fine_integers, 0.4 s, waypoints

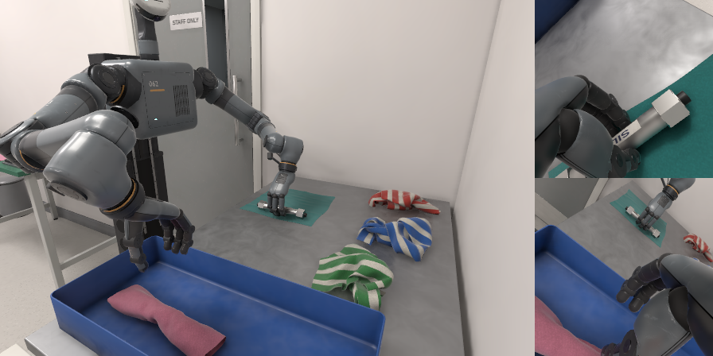R 520 -444 955, 0 0 -100, -2 100 0, 50, tips 17 14 124, 27 80 125, 6 80 125, -16 80 121. L 498 99 819, 0 20 -98, 0 98 20, 17, tips 18 -32 122, 25 -65 124, 6 -65 124, -14 -66 121. Base. Camera 920 -754 1260, -45 83 -32, 88 48 0
51961,-44367,95487,275,-31405,-37,4982,1657,1359,12351,2656,7996,12466,560,7986,12460,-1557,8025,12090,49764,9866,81894,21,-31252,-3185,1674,1752,-3169,12250,2515,-6481,12391,560,-6503,12442,-1429,-6610,12094,0,0,0

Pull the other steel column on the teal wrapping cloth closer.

51983,-44386,95455,274,-31402,-50,4980,1674,1332,12358,2650,7976,12465,560,7998,12459,-1578,8056,12085,49755,7957,81888,8,-31297,-3193,174,2112,-6290,10896,2328,-4633,11723,560,-5323,12042,-1430,-6127,11904,0,0,-4
